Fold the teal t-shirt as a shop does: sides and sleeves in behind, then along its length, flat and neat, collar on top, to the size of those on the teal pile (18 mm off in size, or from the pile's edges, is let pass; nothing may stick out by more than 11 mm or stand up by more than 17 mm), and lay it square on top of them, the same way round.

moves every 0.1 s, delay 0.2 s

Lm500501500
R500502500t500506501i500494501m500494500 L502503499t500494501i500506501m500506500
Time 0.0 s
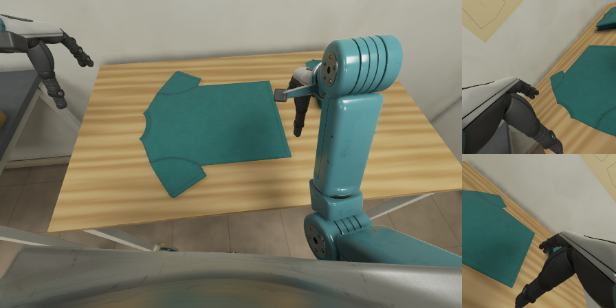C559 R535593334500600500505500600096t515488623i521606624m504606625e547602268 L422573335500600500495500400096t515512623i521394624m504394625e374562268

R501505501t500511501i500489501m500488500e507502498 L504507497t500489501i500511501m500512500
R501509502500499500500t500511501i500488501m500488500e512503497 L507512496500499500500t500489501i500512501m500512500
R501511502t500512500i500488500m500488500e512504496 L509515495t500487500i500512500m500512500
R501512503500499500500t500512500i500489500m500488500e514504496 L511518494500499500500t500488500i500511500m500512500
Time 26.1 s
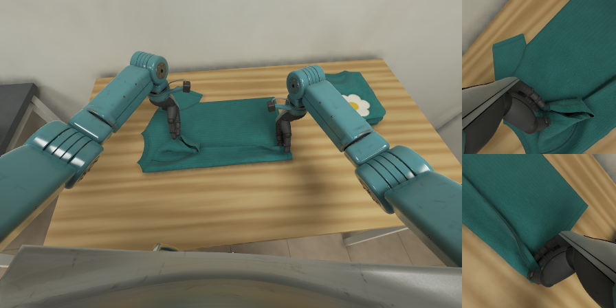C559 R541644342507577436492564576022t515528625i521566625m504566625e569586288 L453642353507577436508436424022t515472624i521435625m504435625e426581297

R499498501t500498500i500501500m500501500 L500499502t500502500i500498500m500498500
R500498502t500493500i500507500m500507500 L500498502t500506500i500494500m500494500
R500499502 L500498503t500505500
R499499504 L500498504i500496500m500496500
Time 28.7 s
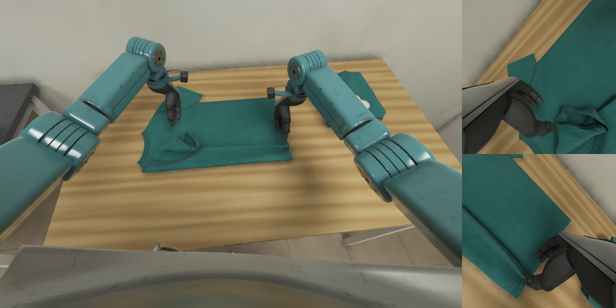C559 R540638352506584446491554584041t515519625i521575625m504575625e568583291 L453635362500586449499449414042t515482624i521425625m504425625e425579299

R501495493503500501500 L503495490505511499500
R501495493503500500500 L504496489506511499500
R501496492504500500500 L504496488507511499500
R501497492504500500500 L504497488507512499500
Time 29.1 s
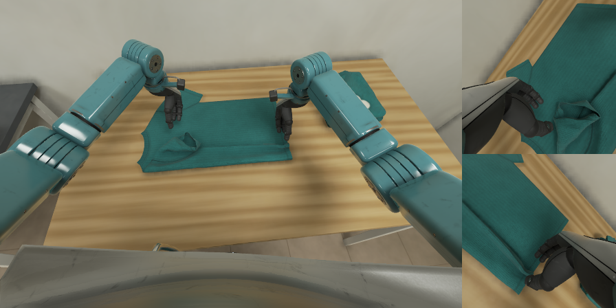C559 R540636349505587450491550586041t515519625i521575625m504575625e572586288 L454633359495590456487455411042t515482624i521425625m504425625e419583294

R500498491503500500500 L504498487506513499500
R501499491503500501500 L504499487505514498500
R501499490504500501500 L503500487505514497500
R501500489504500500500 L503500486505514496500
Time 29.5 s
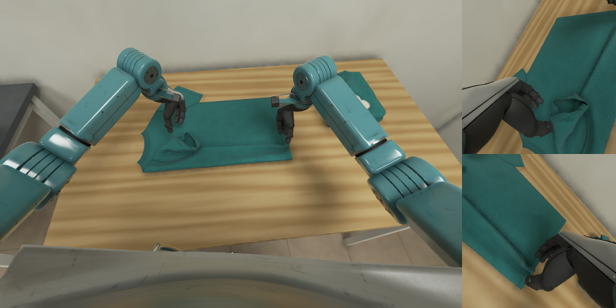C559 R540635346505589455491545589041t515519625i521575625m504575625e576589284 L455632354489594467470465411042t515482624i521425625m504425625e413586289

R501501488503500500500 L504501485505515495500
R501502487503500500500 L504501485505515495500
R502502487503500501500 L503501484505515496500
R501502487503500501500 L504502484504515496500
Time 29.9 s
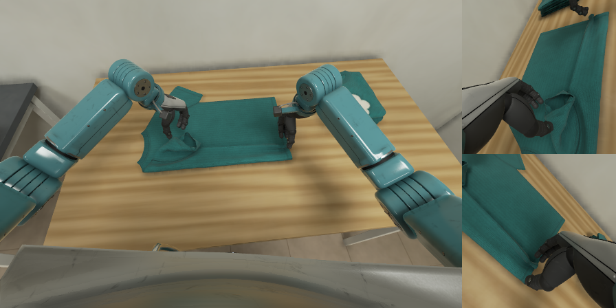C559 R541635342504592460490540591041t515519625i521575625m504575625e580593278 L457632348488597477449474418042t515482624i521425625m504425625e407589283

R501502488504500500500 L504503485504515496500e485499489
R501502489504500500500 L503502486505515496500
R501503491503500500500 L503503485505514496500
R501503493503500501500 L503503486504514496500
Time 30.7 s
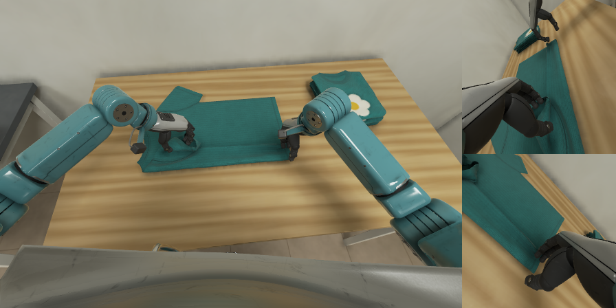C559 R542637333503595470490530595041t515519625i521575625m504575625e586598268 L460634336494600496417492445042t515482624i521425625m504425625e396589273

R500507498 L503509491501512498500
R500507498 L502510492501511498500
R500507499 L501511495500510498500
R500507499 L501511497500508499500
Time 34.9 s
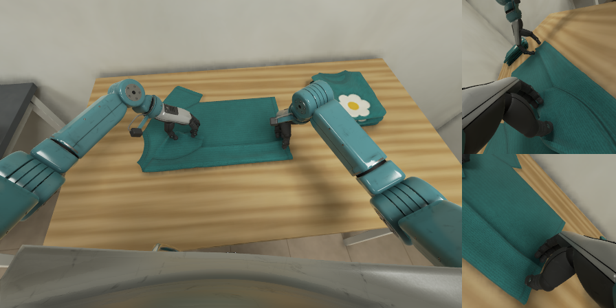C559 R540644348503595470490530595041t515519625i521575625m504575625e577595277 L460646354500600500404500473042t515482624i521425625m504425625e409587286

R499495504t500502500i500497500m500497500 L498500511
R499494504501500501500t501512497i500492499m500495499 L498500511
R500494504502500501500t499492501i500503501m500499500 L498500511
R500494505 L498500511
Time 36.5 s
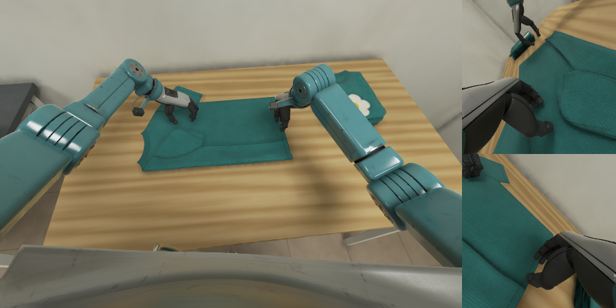C559 R539637360501598480490520597032t515523624i521570626m504570626e575591282 L457646371500600500404500473041t515481624i521425625m504425625e427575302

R498498513503500500500 L496492504500491500500t501484496i500509498m500504498
R498498513503500500500 L497491505500489500500t500496500i500502500m500502500
R499498513503500500500 L497491507500488500500t501491498i500507499m500505499
R499499512503500501500 L496492507500487500500t499508502i500496501m500499501
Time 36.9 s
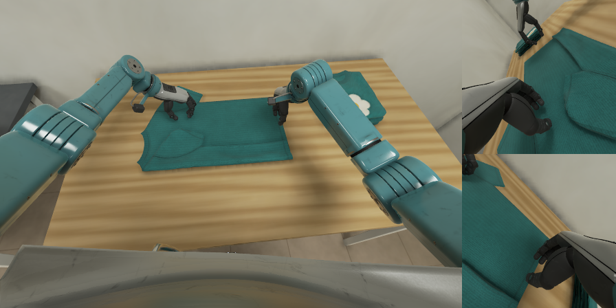C559 R538636366502599484490516598032t515523624i521570626m504570626e573589285 L456643373500600499407500463028t515473623i521431625m504430625e425576301

R498499512503500501500 L497493507501486500500
R498499512 L496494507501485500500i500495501
R499499512502500500500 L496494507500484500500
R499500511503500500500 L496495508500484500500
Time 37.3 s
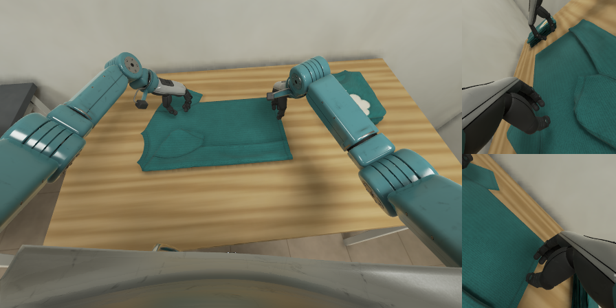C559 R537635371501599488489512599032t515523624i521570626m504570626e571587287 L455640376500600500416500446026t515472624i521432625m504431625e420578298

R499501510504500500500 L497495508500484500500
R499500510504500500500 L497495507500484500500
R499500510503500500500 L497496507500484500500e495499499
R499501509503500500500 L497497507500484500500
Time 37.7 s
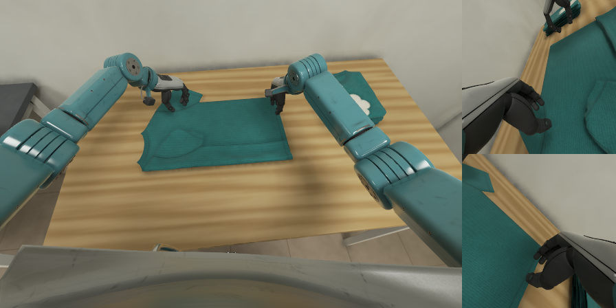C559 R537635376501600492489508599032t515523624i521570626m504570626e568585289 L453637380500600500431500428030t515476624i521430625m504431625e417579296

R499502508 L498497507500485500500
R499502507502500501500 L498498506500486500500
R499501507502500501500 L499498505500488500500
R500501506502500500500 L499499504500489500500
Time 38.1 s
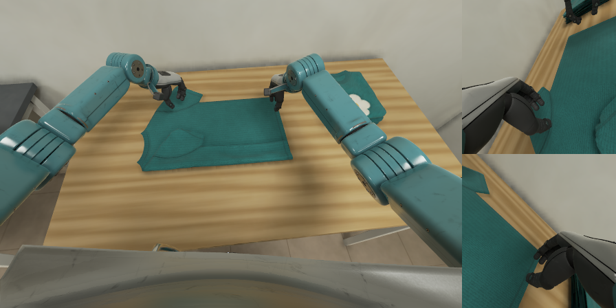C559 R536635380501600496489504599032t515523624i521570626m504570626e566583291 L452636383500600500450500414030t515476624i521430625m504431625e416579296

R500500506502500500500 L499500504500490500500
R500501505502500500500 L499500503500492500500
R499501504 L499500502500494500500
hold
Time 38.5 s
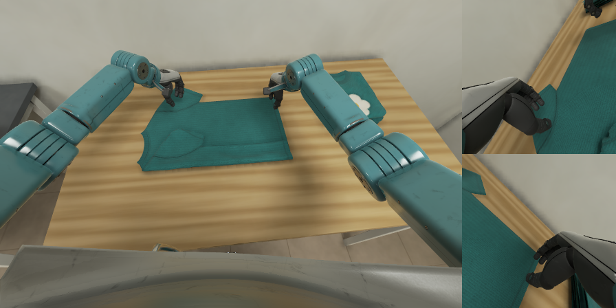C559 R536636383500600499489501599032t515523624i521570626m504570626e565582292 L451635385500600499465500406030t515476624i521430625m504431625e417580296

hold
hold
R500499500 L500499500
hold
Re505504501 Le497503501
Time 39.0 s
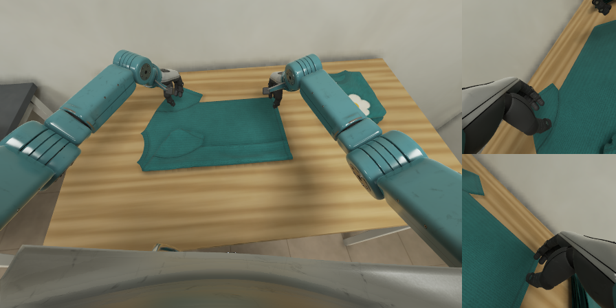C559 R536636384500600500489500599032t515523624i521570626m504570626e564582292 L451635385500600499470500405030t515476624i521430625m504431625e417580296

hold
Re506510501 Le495508501
Re506513501 Le494510501
Re507516501 L500500500e493513502
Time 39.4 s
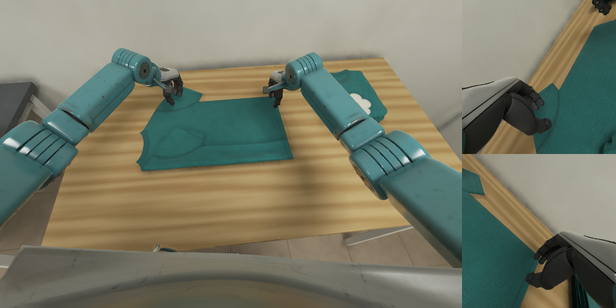C559 R536634384500600500489500599032t515523624i521570626m504570626e565581292 L451634385500600500470500405030t515476624i521430625m504431625e416579295

R500498501e506515502 Le493512502
Re506517503 Le493513503
Re507518503 Le493514503
Re507519504 L500499500e492516504
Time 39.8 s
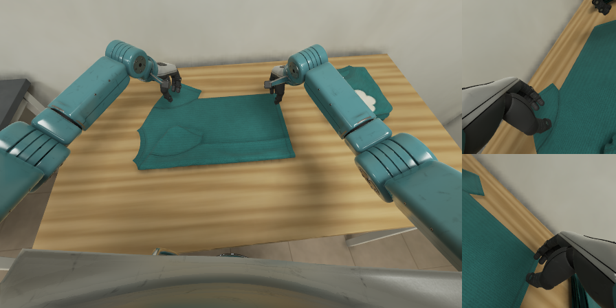C559 R536628382500600500489500599032t515523624i521570626m504570626e568581291 L451627383500600500470500405030t515476624i521430625m504431625e414578294

Re506520505 Le492516504
R500499500500500500500e506520506 L500499500e493517505
R500499500e506519506 Le493517505
Re505519507 Le493516506
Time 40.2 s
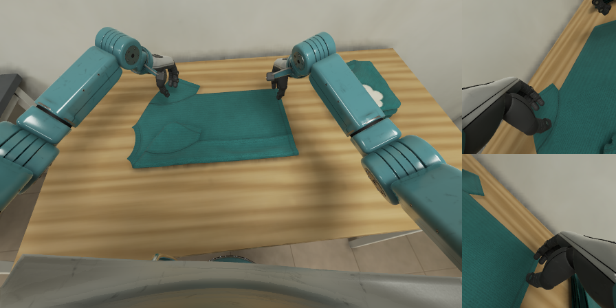C559 R536619379500600500489500599032t515523624i521570626m504570626e570581290 L451619380500600500470500405030t515476624i521430625m504431625e410576293

Re505519508 Le494516507
Re505519508 Le494517507
Re504519509 Le495517507
Re503518509 Le495516508
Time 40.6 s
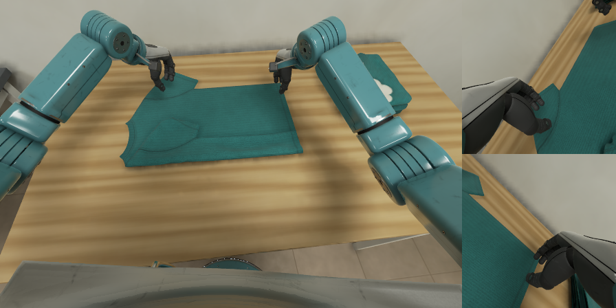C559 R535610375500600501489499599032t515523624i521570626m504570626e573580289 L451609376500600500470500405030t515476624i521430625m504431625e407574292

Re503517509 Le495516508
Re503517510 Le495515508
R500500500e503517510 Le496516509
Re502517511 L500500500e496516509
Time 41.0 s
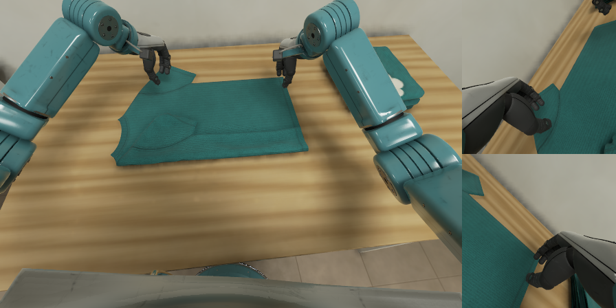C559 R535602372500600501489499599032t515523624i521570626m504570626e574579289 L450601373500600500470500405030t515476624i521430625m504431625e405573292

Re502516511 L500501500500499500500e497515509
R500501500e501513509 Le497512508
Re501511508 Le498510507
Re501509507 Le499509506
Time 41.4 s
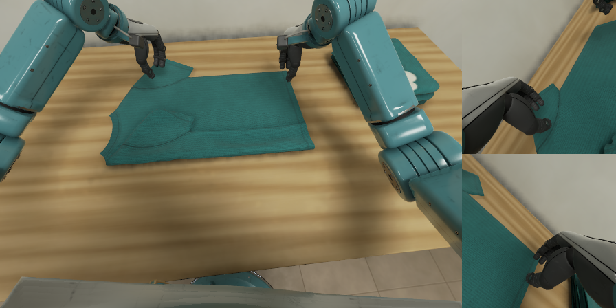C559 R535591366500600501489499599032t515523624i521570626m504570626e575576289 L450591367500600500471500404030t515476624i521430625m504431625e403569290

Re500508506 L500502500e499508505
R500501500 Le499506504
hold
hold
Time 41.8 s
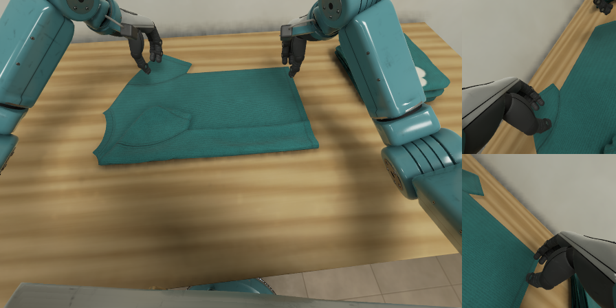C559 R535586364500600500489500599032t515523624i521570626m504570626e575575289 L450585365500600500471500404030t515476624i521430625m504431625e402568291

hold
hold
hold
hold
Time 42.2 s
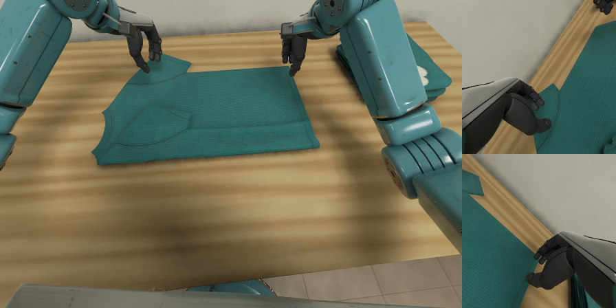C559 R535585364500600500489499599032t515523624i521570626m504570626e575575290 L450585365500600500471500404030t515476624i521430625m504431625e402568291

hold
R500501502 L499501504500501500500
R500502505 L498501508
R499502507 L497501511500501500500
R499503507 L497501513500502500500
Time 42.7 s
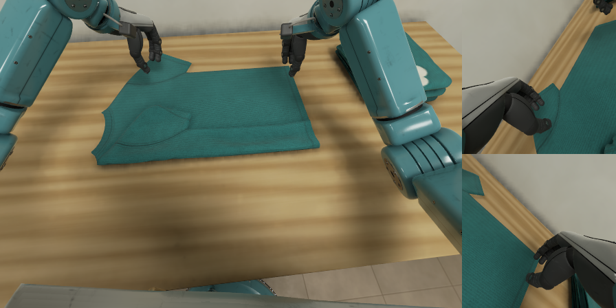C559 R535586364500600500489500599032t515523624i521570626m504570626e575575290 L450585365500600500470500404030t515476624i521430625m504431625e402568291

R500503508 L496502515
R500505509 L496503516500502500500
R500505509 L496503517
R500506508e502497504 L495504517500502500500
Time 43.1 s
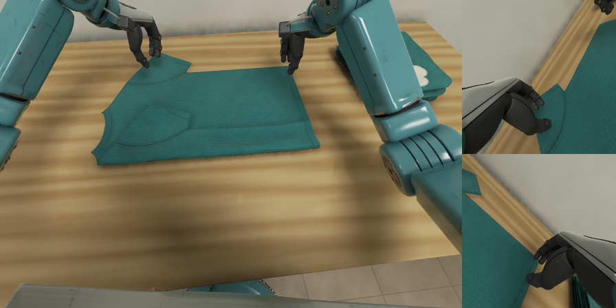C559 R535587367500600500489500599032t515523624i521570626m504570626e573574291 L448585371500600499468500405030t515476624i521430625m504431625e404566293

R500507507e505496504 L495505517501502500500
R500507507e504496503 L495506517501502501500
R499507506 L496506515501502500500
R499508504 L496507514500502500500
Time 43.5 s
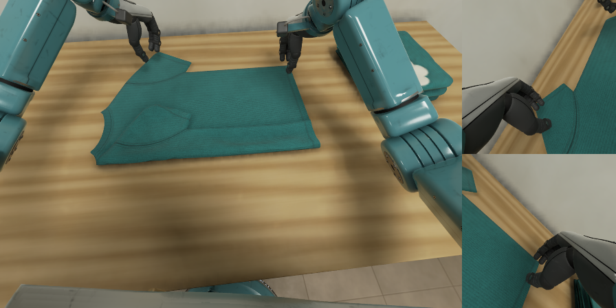C559 R535589370500600500489500599032t515523624i521570626m504570626e574572292 L446586378500600499466500406030t515476624i521430625m504431625e407564296

R499509503501500500500 L496509513501502500500
R500508503 L497510511
R500508502 L497511508502501500500
R500508502501500500500 L498511507
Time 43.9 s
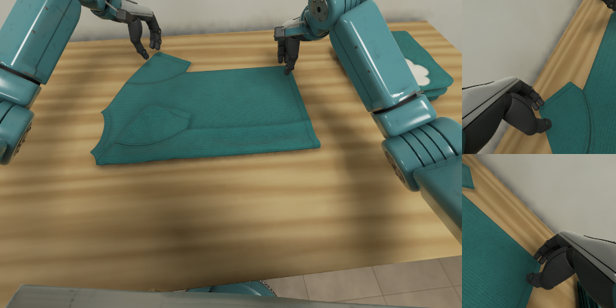C559 R534592372500600501489499599032t515523624i521570626m504570626e574572292 L445589384500600500462500407030t515476624i521430625m504431625e410562298

R500507501 L498511505501501499500
R500505501 L499508504
L499504502
R500501500
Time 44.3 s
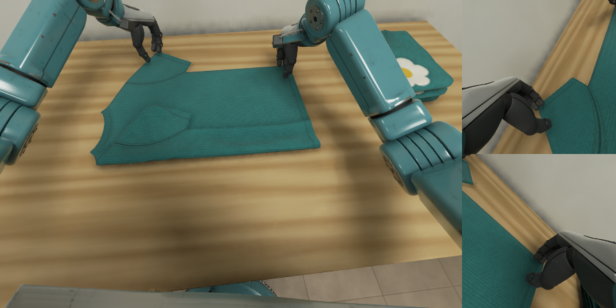C559 R534595373500600502490498599032t515523624i521570626m504570626e574574291 L444594387501600502461502408030t515476624i521430625m504431625e412563298

hold
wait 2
L500501500
R500502500 L500503501
R500505500 L500506502
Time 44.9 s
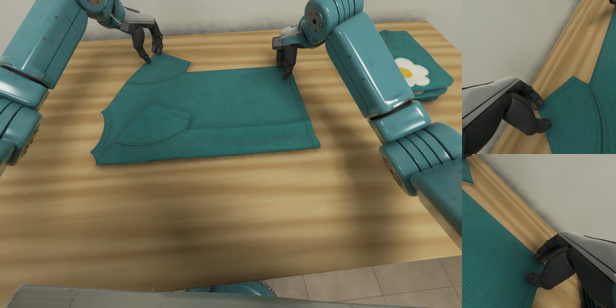C559 R534596373500600502490498599032t515523624i521570626m504570626e574574291 L443595388501600502461503408030t515476624i521430625m504431625e412563298

R500506500 L500507502
R500506500 L500506501
R500506500 L501505501
L501506501
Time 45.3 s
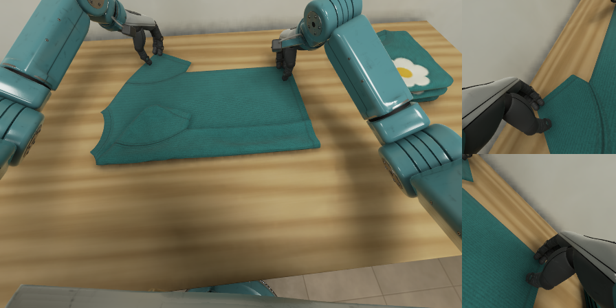C559 R534597373500600502490498599032t515523624i521570626m504570626e574575290 L443597388501600502461502408030t515476624i521430625m504431625e413564298

R500505500 L500505501500500500500t501500500
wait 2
L500505500
hold
R500504500t500502500i500497499m500498499 L500504500t501497500i500502500m500502500
R500504499t501508499i500494499m500497499 L500504499t501490498i500507498m500503499
R500504498t502518496i500488497m500494498 L499504498t502479494i499514496m500507498
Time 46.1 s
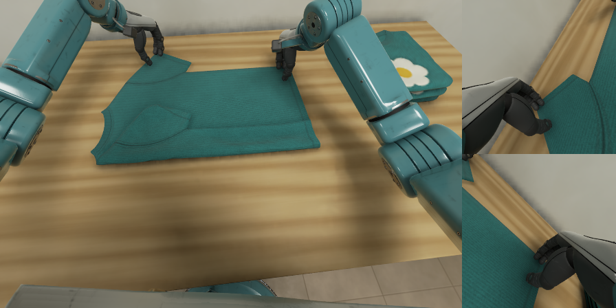C559 R534597373500600502489498599031t515524624i521570626m504570626e573575291 L443597389501600503461503408031t515477624i521430625m504431625e413564299

R501504497t503530490i499481494m500490497 L498504497t504467487i499521492m501511496
R501504497t504535484i499477491m500487496 L498503497t504467485i499521492m501512496
R500503497i499482492m500489496 L499502497t503477489i500516494m500510497
R500502496t503522488i500483493m501492498 L499502497t503478489i500517493
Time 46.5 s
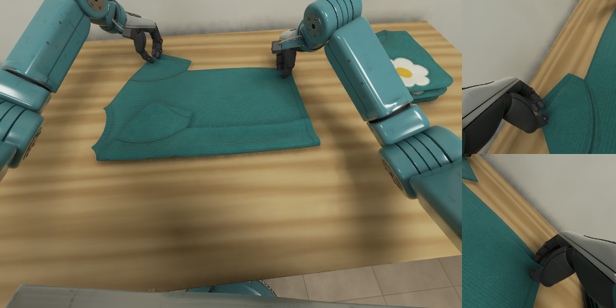C559 R534597373500600502489498599015t516534623i521562624m504566624e574575290 L443598388501600502461503408012t516464621i521440623m504435624e412565298

R501503496t503523488i500481492m501494498 L499503497t503478488i499519492m500506498
R501503497t504523488i500480492m501494498 L499504497t503477488i497520492m500507498
R501504497t503525486i499479491m500492497 L498504497
R500504497i498479491 L497504497t505476488i499521491m501508498
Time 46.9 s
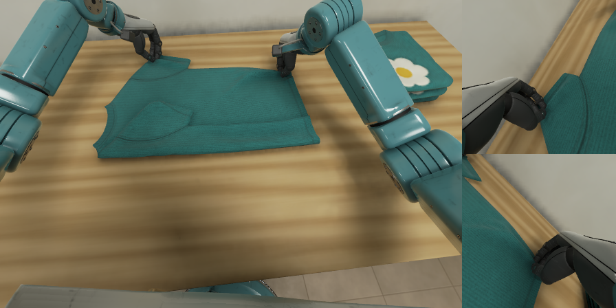C559 R535598371500600502489498599000t517544620i521557623m505556622e575576289 L443598386501600503461503408000t516455619i523443623m504444622e411566297

R500504496t503525486m500491497 L498505496t504474486i497522490m501509497
R502505496t505526486i499478490 L498505496
R502505497 L497505496t505473485i498524489m500510496
R501505497t506527485m500491496
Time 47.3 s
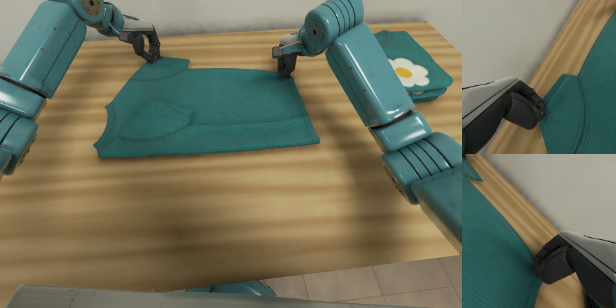C559 R534598370500600503489497599000t514545620i519556623m504555622e575577289 L442598385502600503461504408000t515455620i521444624m504445623e410567296

Rt505528485i498477489m500490496 L499505498t505472484m501511495
R500505498t505528484i497477489 Li497524488
R500505499m501490496
Rt505529483i498476488m501489495
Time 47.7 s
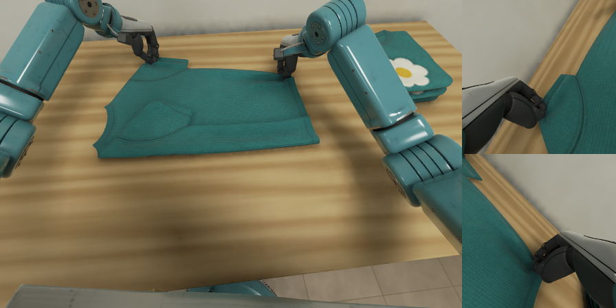C559 R535597369500600503490497599000t515545621i522555624m504555623e576578288 L442598384502600503461504408000t515455621i522445624m504445623e408567295

Lt505471483
hold
Lm500512495
Rt505530483i497476488
hold
R500504499 L499503499t506470483i497524487
R500503499499500500500i497475487 L499499499499499501500
R500502499m501489494 L499495498500498500500m500512494
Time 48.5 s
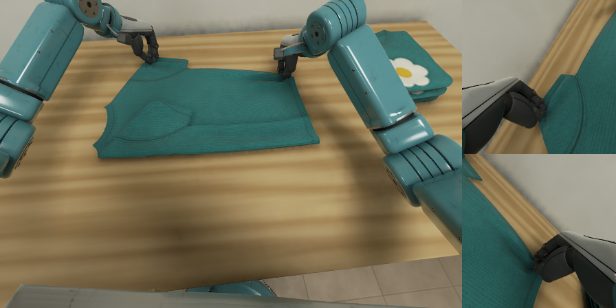C559 R535597369500600503490497599000t515545621i522555625m503554624e576578288 L442597384502600503461504408000t515455621i522446625m505446624e408567295

R500501499500500500500t505531482 L500491497500498500500t506469482i497524487
R500499499 L500488497500498500500i497523488
R501497499m502489495 L501486496501498500500
R501496499501500500500 L501485494501497500500m503513494
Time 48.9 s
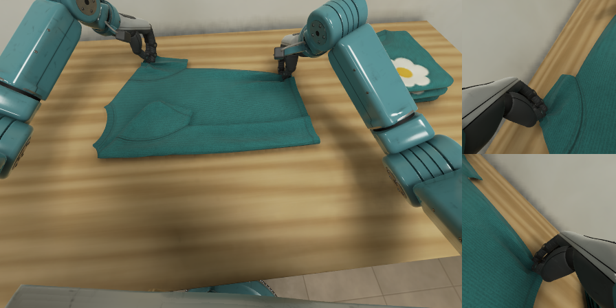C559 R535597368500600503490497599000t515545622i522555625m502553624e576578288 L442595383501600503463503407000t514454621i522449624m503446624e408567295

R500495499 L501485493501497500500t507473484
R500495499501500500500i497474487 L501485492501496500500
R500494498501500500500m503489494 L501485489502495499500m501513493
R501495497502500500500 L501485487502494499500
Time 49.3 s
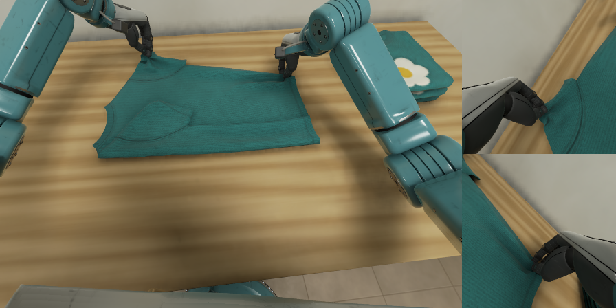C559 R535596367500600504489496599000t515545622i522555625m502553624e577578288 L442589381501600505467505406000t513451620i521451623m504446625e406566294

R501495496502500500500t506532481m502488494 L501486486502494499500
R501496496502500501500i497475486 L501487485502494500500t507473483
R500497496503500501500 L501489485502494500500
R500497496503500500500 L502492484502493499500
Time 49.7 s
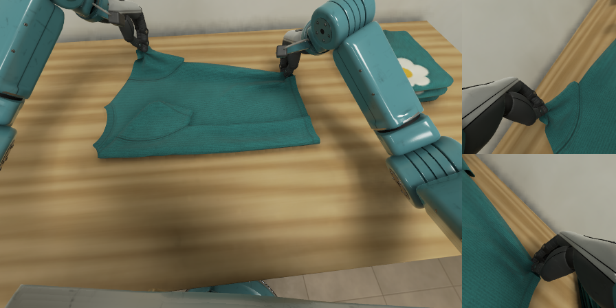C559 R535593366500600506489494599000t516544622i522553625m506553624e578578287 L442582375502600508475508404000t513450621i521451623m504446625e402567292

R500498495502500500500 L501493484502493499500
R500498495502500500500 L501494485501494500500
R501498496502500500500 L501495486501494500500
R501499496502500500500 L501496487501494500500
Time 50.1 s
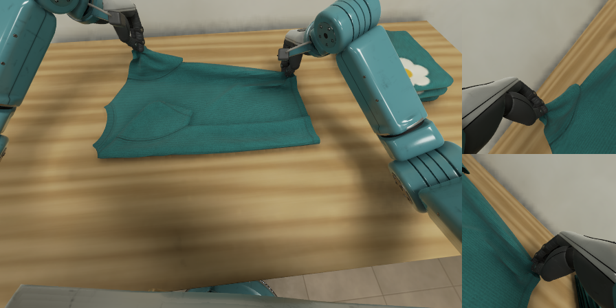C559 R535592365499599510490490599000t516544622i522553625m506553624e579580285 L443578369501599512485512402000t513450621i521452623m504446625e399568289

R500500496 L501497488501495500500
R500500497501500500500 L501498490501496500500
R500499498501500500500 L501499493
L501499496500499500500
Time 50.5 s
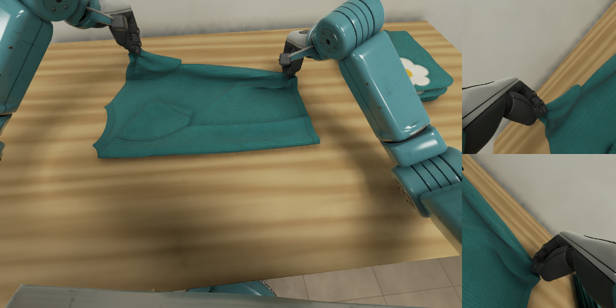C559 R535591363499599513490487599000t516544622i522553625m506553624e581581284 L443576363500599514493514401000t513450621i521452623m504446625e398569287

hold
hold
hold
hold
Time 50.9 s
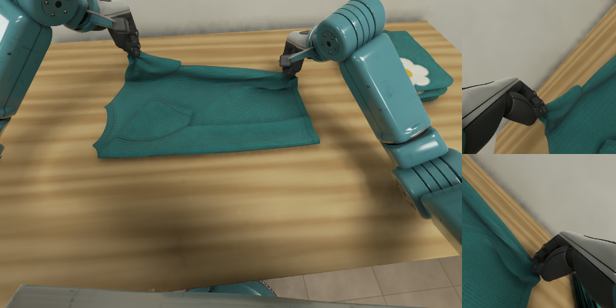C559 R535591362499599514490486599000t516544622i522553625m506553624e581581284 L444576361500599514495514401000t513450621i521452623m504446625e397570287

R500501500 L500501500
hold
Re501498497 Le499496498
R500501500e501495495 Le499494496
Re500494494 L500501500e500493495
Re500493493 Le500494494
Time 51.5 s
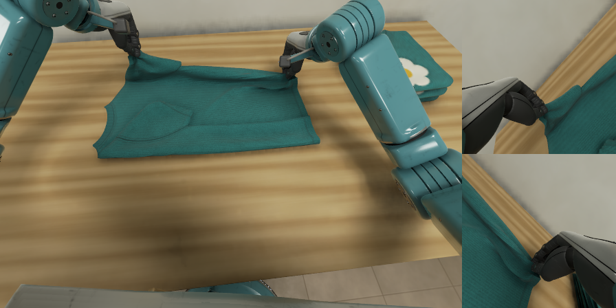C559 R535591363499599514490486599000t516544622i522553625m506553624e581581283 L444577361500599514495514401000t513450621i521452623m504446625e397569287

Re500491492 Le501492493
R501501500e499490491 Le501491492
Re499489490 Le501490491
Re498487490 Le501489491
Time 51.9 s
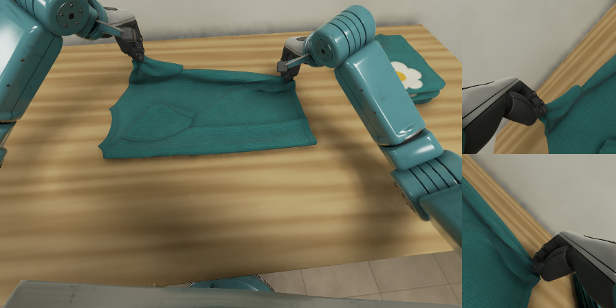C559 R536596365499599514490486599000t516544622i522553625m506553624e581582283 L444581364500599514495514401000t513450621i521452623m504446625e397571286

Re498485490 Le502487490
Re498484489 L500501500e502486490
Re497483490 Le503486490
Re497483490 Le503486490
